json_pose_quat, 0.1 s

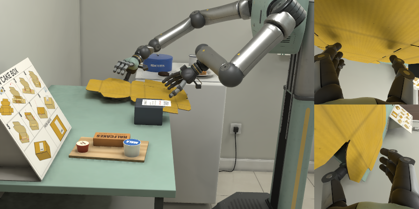R 777 -112 58, 47 77 -43, 7 46 89, 65, tips 0 -43 145, 23 41 147, 0 40 147, -23 41 147. L 530 24 42, 76 1 -65, -12 99 -13, 118, tips 0 68 144, 23 -67 146, 0 -67 146, -23 -67 146. Base. Camera 637 1938 559, -2 -95 -30, -100 1 4
{"right": {"position": [0.777, -0.112, 0.058], "rotation": [0.190, 0.159, 0.832, 0.497], "gripper": 0.065, "thumb": [0.000, -0.043, 0.145], "index": [0.023, 0.041, 0.147], "middle": [0.000, 0.040, 0.147], "ring": [-0.023, 0.041, 0.147]}, "left": {"position": [0.530, 0.024, 0.042], "rotation": [0.419, -0.079, 0.904, -0.033], "gripper": 0.118, "thumb": [0.000, 0.068, 0.144], "index": [0.023, -0.067, 0.146], "middle": [0.000, -0.067, 0.146], "ring": [-0.023, -0.067, 0.146]}, "base": [0.000, 0.000, 0.000]}

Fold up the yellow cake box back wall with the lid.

{"right": {"position": [0.778, -0.112, 0.058], "gripper": 0.067, "thumb": [0.000, -0.044, 0.145], "middle": [0.000, 0.041, 0.147]}, "left": {"position": [0.558, 0.026, 0.030], "rotation": [0.418, -0.079, 0.904, -0.033], "gripper": 0.119, "thumb": [0.000, 0.069, 0.145], "index": [0.023, -0.068, 0.146], "middle": [0.000, -0.068, 0.146], "ring": [-0.023, -0.068, 0.146]}}
